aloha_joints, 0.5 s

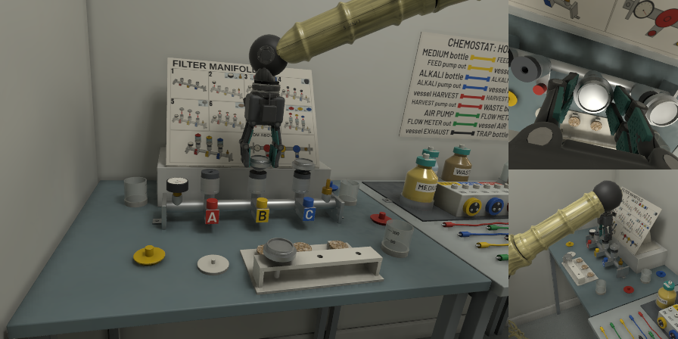R joints 121 26 46 90 120 64 -113, 827 -130 163, 1 0 -100, -35 -94 0, 56. Torso joints 616. Camera 215 298 362, 79 -54 -29, -54 -84 8
[2.106, 0.449, 0.803, 1.566, 2.102, 1.118, -1.980, 0.50, 0.616]

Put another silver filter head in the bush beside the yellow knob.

[2.098, 0.448, 0.802, 1.565, 2.097, 1.112, -1.979, 0.59, 0.616]
